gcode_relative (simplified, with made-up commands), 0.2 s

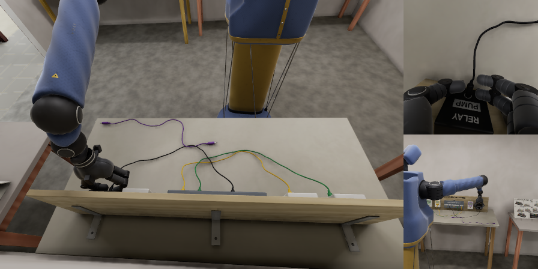R 965 -560 923, 13 2 -99, -26 96 -2, 19, tips 0 -22 158, 15 20 160, -15 20 159. Camera 1126 -165 1570, -55 -13 -83, -14 99 -6

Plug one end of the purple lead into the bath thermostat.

G91 G1 X-22.5 Y-2.5 Z14.9 A-0.7 B-1.6 C-2.7 S18.6
